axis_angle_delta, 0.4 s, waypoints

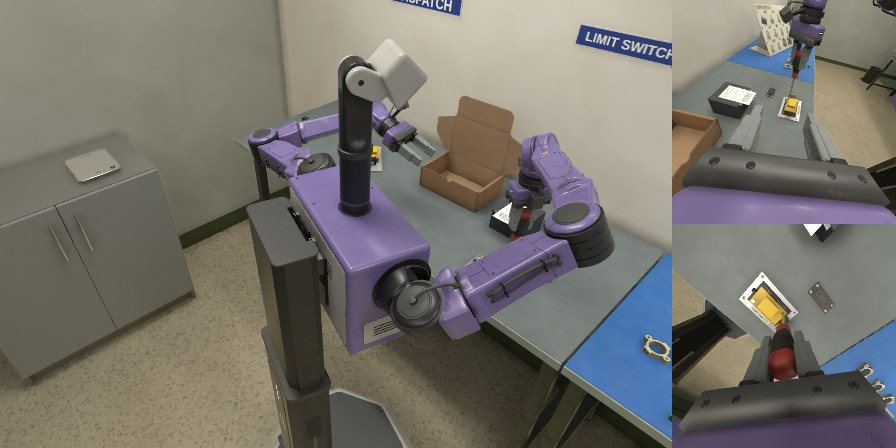R 512 -14 201, 0 0 -100, 96 -27 0, 30. L 413 300 259, 39 -85 -34, -91 -42 0, 58. Base. Camera -270 -679 942, 30 72 -62, 92 -39 -2

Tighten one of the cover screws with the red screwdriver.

right position: -0.3 0.2 0.0; rotation: 0.00 0.00 1.00 61.0; gripper: 2.0
left position: 0.0 0.0 0.0
base: 0.0 0.0 0.0
